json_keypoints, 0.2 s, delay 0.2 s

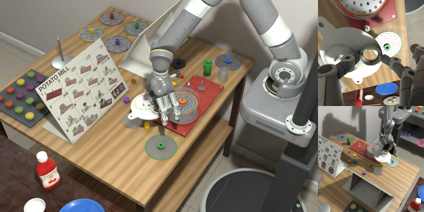R 488 222 170, 1 7 -100, -92 39 1, 47, tips 0 -37 176, 30 95 176, 0 33 178, -30 94 176. Camera -149 1188 1373, 38 -58 -72, -84 -55 0
{"arm": {"points": [486.3, 213.9, 289.6, 518.4, 208.8, 169.4, 457.0, 234.8, 170.3], "thumb": [0.0, -37.3, 175.5], "index": [30.3, 95.0, 175.9], "middle": [0.0, 32.7, 178.0], "ring": [-30.3, 93.9, 176.0]}}

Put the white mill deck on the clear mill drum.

{"arm": {"points": [440.0, 127.6, 311.7, 466.6, 128.1, 191.9, 417.9, 146.5, 192.4], "thumb": [0.0, -16.9, 169.8], "index": [30.3, 94.8, 176.0], "middle": [0.0, 1.8, 167.1], "ring": [-30.3, 94.0, 175.9]}}
